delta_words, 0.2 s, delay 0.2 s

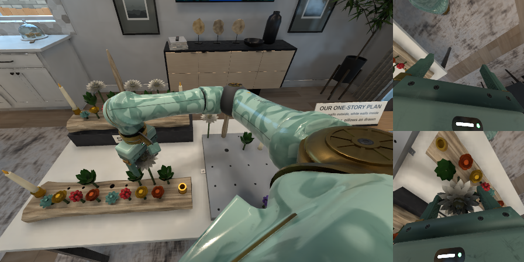R -167 423 288, 0 100 0, -45 0 -89, 83. L -500 296 -168, 0 100 0, -73 0 -68, 110. Base. Head -43 44. Camera 605, 0 70 72, 100 0 0

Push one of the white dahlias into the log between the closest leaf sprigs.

R down 27 tipaway 0 close 5 L right 0 E500500
